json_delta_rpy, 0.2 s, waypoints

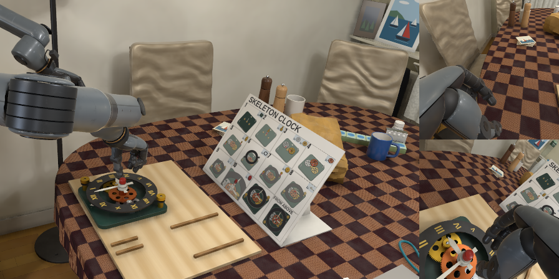R 474 -204 130, 1 6 -100, 96 28 3, 28, tips 17 25 123, 26 69 125, 6 69 125, -13 40 67. L 496 167 175, 18 -51 -84, -87 -48 10, 13, tips 16 -26 123, 25 -67 125, 6 -43 74, -13 -40 67. Base. Camera -12 -1092 736, 59 68 -44, 79 -61 11

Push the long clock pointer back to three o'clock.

{"right": {"position": {"x": -3.8, "y": 18.0, "z": -14.0}, "rotation": {"roll": -3.3, "pitch": 0.6, "yaw": 8.5}, "grip": 0.27, "thumb": {"thumb_x": -0.4, "thumb_y": 0.3, "thumb_z": 0.3}, "index": {"index_x": -0.2, "index_y": -0.1, "index_z": 0.0}, "middle": {"middle_x": 0.0, "middle_y": 0.2, "middle_z": 0.1}, "ring": {"ring_x": 0.0, "ring_y": 0.0, "ring_z": 0.3}}, "left": {"position": {"x": 0.0, "y": 0.3, "z": 0.2}, "rotation": {"roll": -0.6, "pitch": 0.3, "yaw": -0.1}, "grip": 0.14, "thumb": {"thumb_x": 0.1, "thumb_y": 0.1, "thumb_z": 0.0}, "index": {"index_x": -0.6, "index_y": -0.1, "index_z": 0.0}, "middle": {"middle_x": 0.0, "middle_y": 0.0, "middle_z": 0.1}, "ring": {"ring_x": 0.0, "ring_y": 0.0, "ring_z": 0.1}}, "base": {"forward": 0.2, "left": 0.0, "turn_left": 0.0}}
